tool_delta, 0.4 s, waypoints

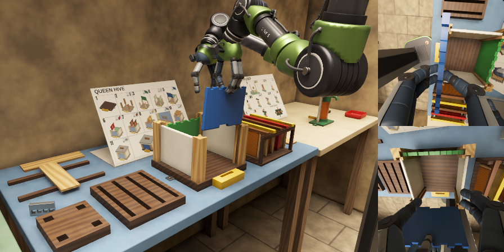R 66 169 1003, 2 98 -18, 69 12 72, 75, tips 0 -46 145, 12 45 147, -12 45 147. L 123 148 895, 0 99 -12, -69 9 72, 4, tips 0 11 145, 12 -11 147, -12 -11 147. Base. Camera 455, 1 29 96, 100 -3 0

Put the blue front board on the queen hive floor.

R500500500500500500501t500499500i500500500m500500500 L498509598500492502496t500485493i500514494m500512495 B500500500
